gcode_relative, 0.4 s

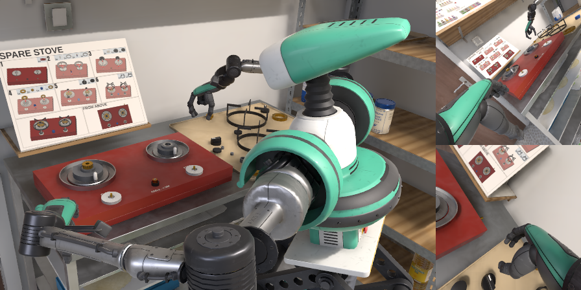R 563 -366 118, 1 -1 -100, 100 1 1, 40, tips 15 19 125, 24 74 125, 6 74 125, -10 40 66, -21 39 60. L 478 382 121, 23 -32 -92, -52 76 -39, 90, tips 15 6 125, 21 -99 126, 4 -99 125, -12 -100 122, -28 -99 104. Base. Camera -115 938 729, 38 -81 -44, -89 -44 5

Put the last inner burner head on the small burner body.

T1 G91 G1 X17.2 Y-91.8 Z-5.8 A0.4 B0.0 C-4.7 S40.0
